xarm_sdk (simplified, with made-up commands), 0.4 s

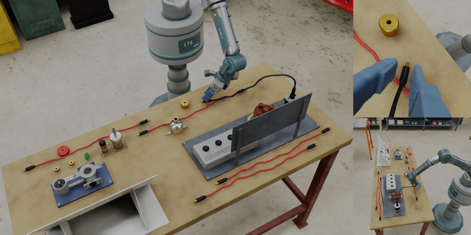R 571 -181 53, -40 -26 -88, -54 84 -1, 25. Base. Camera 1546 -911 1212, -59 33 -73, 54 84 -6
arm.set_servo_cartesian([571.3, -181.4, 53.5, -179.6, -28.9, -147.7])
arm.set_gripper_position(236)
base.move(0.0, 0.0, 0.0)

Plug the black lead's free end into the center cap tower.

arm.set_servo_cartesian([570.8, -179.9, 28.2, -179.2, -29.4, -148.1])
